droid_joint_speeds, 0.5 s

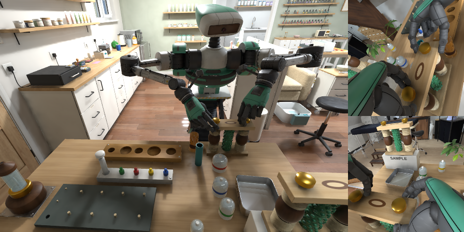R joints 103 61 -99 116 70 -32 84, 534 -62 150, 1 70 -71, 100 -1 1, 52, tips 15 13 124, 23 80 125, 7 80 125, -10 43 56, -22 42 51. L joints 112 45 -96 103 90 -57 18, 534 64 170, 0 1 -100, -73 68 1, 38, tips 15 -20 124, 23 -73 125, 6 -74 125, -10 -40 64, -22 -40 56. Torso joints 236. Base. Camera 1111 -194 530, -86 -4 -51, -3 100 -2

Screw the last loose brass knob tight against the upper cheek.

[0.00, 0.00, 0.00, 0.00, 0.00, 0.00, 0.00, 0.61, 0.000, 0.000, 0.000, 0.000, 0.000, 0.000, 0.000, 0.000, 0.000, 0.000, 0.000, 0.000, 0.000, 0.000, 0.000, 0.21, -0.46, -0.19, 0.02, -0.57, -0.93, 2.32, 0.61, 0.000, -0.003, 0.000, 0.000, 0.000, 0.000, 0.000, 0.000, 0.000, 0.000, 0.000, 0.004, 0.000, 0.000, 0.003, 0.000, 0.000, 0.000, 0.000]
